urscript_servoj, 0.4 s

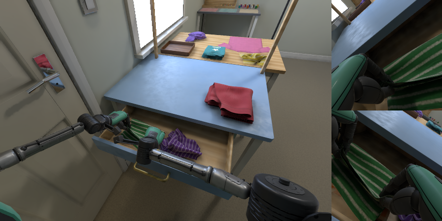R joints 57 -8 -88 66 1 -66 95, 499 204 711, 18 19 -97, 98 -2 18, 0, tips 15 41 125, 20 52 126, 4 50 126, -13 47 122, -28 49 110. L joints 26 62 -40 91 50 -24 17, 554 341 715, 19 -8 -98, -96 19 -20, 0, tips 16 -41 125, 21 -53 126, 4 -49 126, -12 -47 122, -28 -49 109. Torso joints 223. Base. Head 14 36. Camera 150 22 1277, 69 20 -69, 24 -97 -4
servoj([0.9952, -0.1349, -1.5380, 1.1558, 0.0130, -1.1496, 1.6652]) # right
rq_move(255) # right
set_thumb([0.015, 0.041, 0.125]) # right
set_index([0.020, 0.052, 0.126]) # right
set_middle([0.004, 0.050, 0.126]) # right
set_ring([-0.013, 0.047, 0.122]) # right
set_little([-0.028, 0.049, 0.110]) # right
servoj([0.4503, 1.0796, -0.6991, 1.5892, 0.8759, -0.4148, 0.2991]) # left
rq_move(255) # left
set_thumb([0.016, -0.041, 0.125]) # left
set_index([0.021, -0.053, 0.126]) # left
set_middle([0.004, -0.049, 0.126]) # left
set_ring([-0.012, -0.047, 0.122]) # left
set_little([-0.028, -0.049, 0.109]) # left
set_torso([0.223])
set_base([0.000, 0.000, 0.0000])
set_head([0.2483, 0.6209])

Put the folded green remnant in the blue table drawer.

servoj([1.0111, -0.1382, -1.5362, 1.1484, 0.0825, -1.1408, 1.6348]) # right
set_thumb([0.017, 0.063, 0.115]) # right
set_index([0.020, 0.037, 0.120]) # right
set_middle([0.005, 0.042, 0.123]) # right
set_little([-0.028, 0.050, 0.110]) # right
servoj([0.4788, 1.0824, -0.7185, 1.5803, 0.9246, -0.4530, 0.2674]) # left
set_thumb([0.018, -0.064, 0.115]) # left
set_index([0.020, -0.038, 0.120]) # left
set_middle([0.005, -0.042, 0.122]) # left
